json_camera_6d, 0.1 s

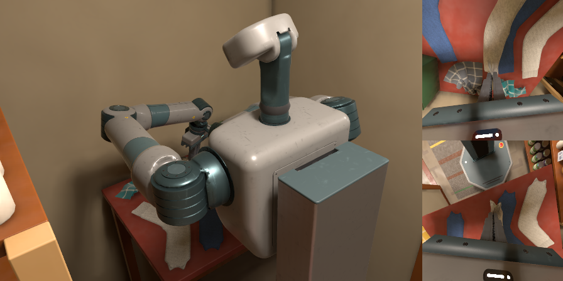R 54 205 1286, 8 86 50, -99 10 -2, 2. L -75 89 1498, -14 77 62, -56 45 -69, 5. Base. Camera 980, -7 -86 -50
{"right": {"position": [0.054, 0.205, 1.286], "rotation": [0.071, 0.494, -0.866, -0.994, 0.102, -0.024], "gripper": 0.002}, "left": {"position": [-0.075, 0.089, 1.498], "rotation": [0.815, 0.448, -0.367, -0.561, 0.454, -0.692], "gripper": 0.005}, "base": [0.000, 0.000, 0.000]}

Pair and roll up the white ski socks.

{"right": {"position": [0.013, 0.218, 1.266], "rotation": [0.071, 0.494, -0.866, -0.995, 0.100, -0.025], "gripper": 0.004}, "left": {"position": [-0.116, 0.104, 1.478], "rotation": [0.816, 0.447, -0.368, -0.560, 0.452, -0.694], "gripper": 0.004}, "base": [0.000, 0.000, 0.000]}
